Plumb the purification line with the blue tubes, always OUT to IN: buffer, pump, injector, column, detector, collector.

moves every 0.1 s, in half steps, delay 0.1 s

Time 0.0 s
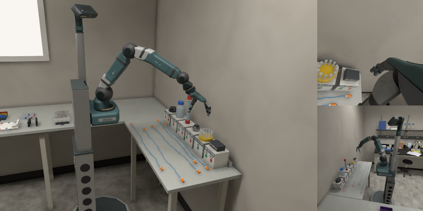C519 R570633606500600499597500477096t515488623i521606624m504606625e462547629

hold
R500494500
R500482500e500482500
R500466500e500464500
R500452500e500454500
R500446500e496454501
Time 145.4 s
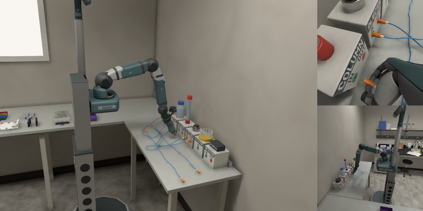C519 R542711700528563572526567431001t520536605i519557607m506545563e493575672

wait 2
R502500501497498503500
R504500501495494505500
R506500502492490506500
R506500502491490508500
R504500501493492509500
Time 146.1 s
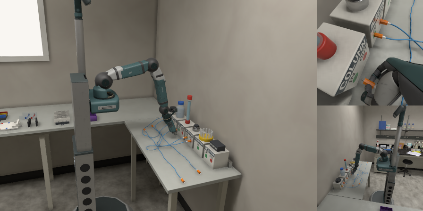C519 R543711700523566571527566430001t520536605i519557607m506545563e493575672

R504500501494492507500
hold
R500500500
hold
hold
hold
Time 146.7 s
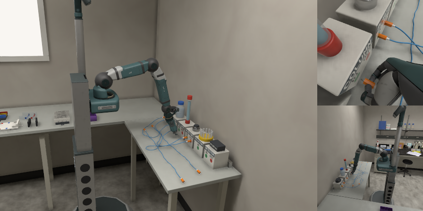C519 R543711701516570569528564429001t520536605i519557607m506545563e493575672

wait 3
R504500501
R507502504501500498500
R509502505
R511500505
R512498503
R510498503
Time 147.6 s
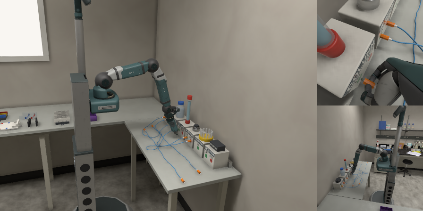C519 R545711702516570570529564429001t520536605i519557607m506545563e494576672

hold
R504500501
hold
hold
hold
hold
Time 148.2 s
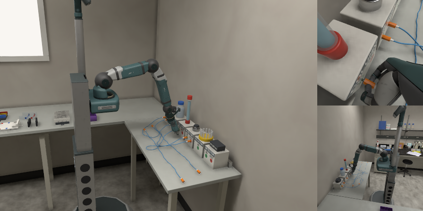C519 R546711702516570570529564429001t520536605i519557606m506545563e494576672

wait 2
R505498504
R509496505
R511498505
R510498507
R510496507
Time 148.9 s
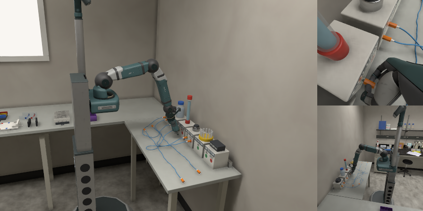C519 R547711702516570570528564429001t520536605i519557606m506545563e494577672

R512494510
R512492508
R512492503
R513494504t500521486i505477483
R511496505
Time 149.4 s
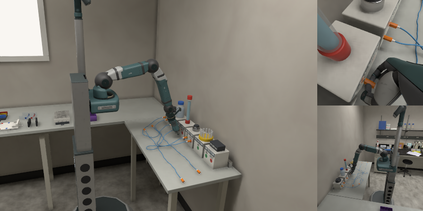C519 R547711702516570569528564429000t521537605i518558607m506545563e494577672

R508498502
R502498501
hold
R502498501
hold
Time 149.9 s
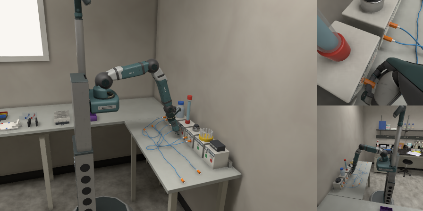C519 R547711702516570570528564429000t520536605i519558607m506545563e494577672

hold
R502500501
Rt500517490i504482488
R503500503t500506497i501493497
Rt500499500i500501500
Rt500497500i500503500
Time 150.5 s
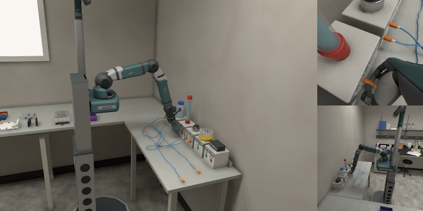C519 R547711702516570570528564429002t520535606i518558607m506545563e494577672

Rt500495500i500504500
Rt499490501i499509500m500499505
Rt498492501i499509500m500498507
Rt498496500i499505500m500498507
R497500497500502500500m500500506
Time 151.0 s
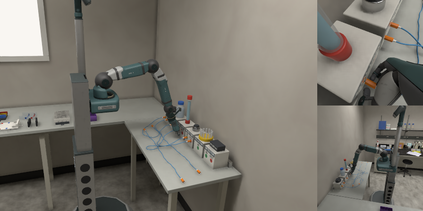C519 R548711703516570570529564429016t519525607i517569607m506544568e494577672

R489494487503506497500m500500504
R484486477505510495500t499500500
R480482474506510493500m500500502
R482484476506510493500
R489490487
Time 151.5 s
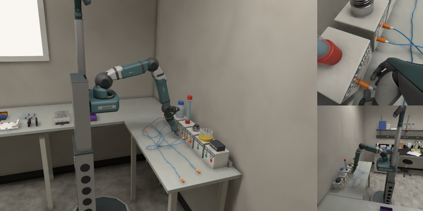C519 R545709699523567571527565429015t517526606i517569607m506543574e493573671

hold
R500500500
hold
R502502501
R508508509
R514514516500498500500
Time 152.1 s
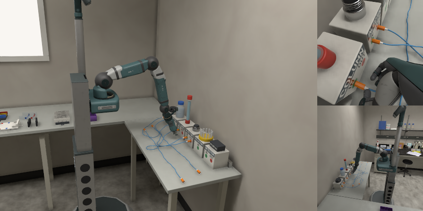C519 R544708697526566571526566430016t517526606i517569607m506544574e493572670

R513516520
R509516519500498500500
R505510512500498500500
hold
hold
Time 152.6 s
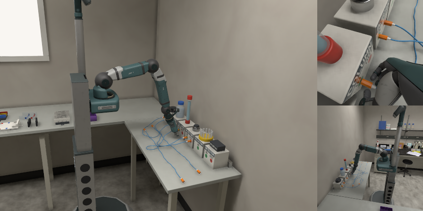C519 R547711701524566571527566430016t517526606i517569607m506544574e494577672

Rt500505500i500496500
hold
Ri500496500
Ri500496500
Ri500496500
